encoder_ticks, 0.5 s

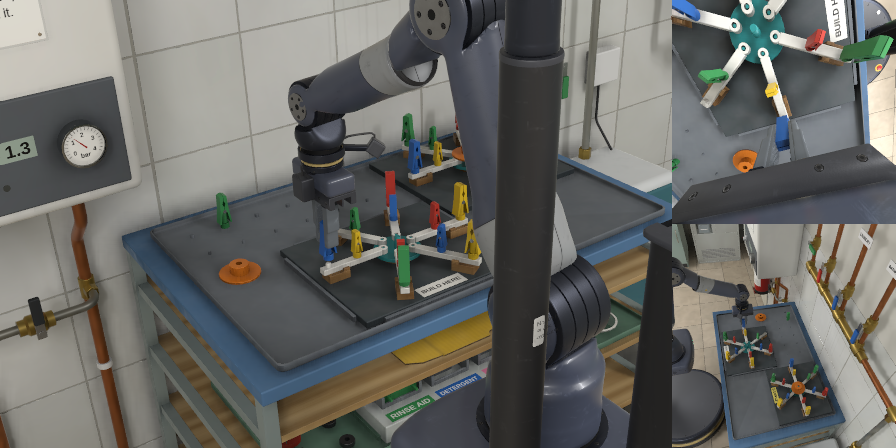R joints -8 28 90 0 62 -82, 481 63 96, 0 1 -100, -100 -1 0, 15. Torso joints 491. Base. Camera -599 648 772, 77 -43 -47, -51 -86 -6
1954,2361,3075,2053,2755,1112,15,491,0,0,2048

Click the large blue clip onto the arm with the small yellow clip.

1956,2373,3079,2057,2741,1102,0,491,0,0,2048
